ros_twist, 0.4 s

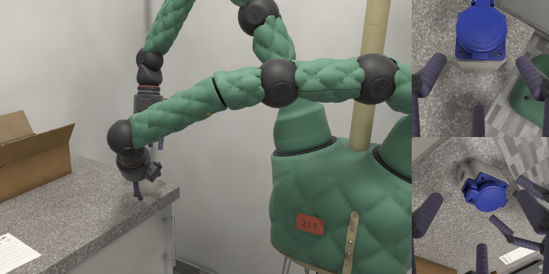R 191 -529 996, 24 12 -96, 0 99 13, 84. L 261 -488 926, -58 -33 -74, -75 57 34, 80. Camera 1025 197 1404, -80 -51 -33, -54 84 1

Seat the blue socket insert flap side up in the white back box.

right_twist: {linear: {x: -0.031, y: -0.017, z: 0.154}, angular: {x: -0.01, y: -0.01, z: 0.02}}
right_gripper: {position: 0.102}
left_twist: {linear: {x: 0.112, y: 0.064, z: 0.169}, angular: {x: -0.02, y: -0.01, z: 0.00}}
left_gripper: {position: 0.102}
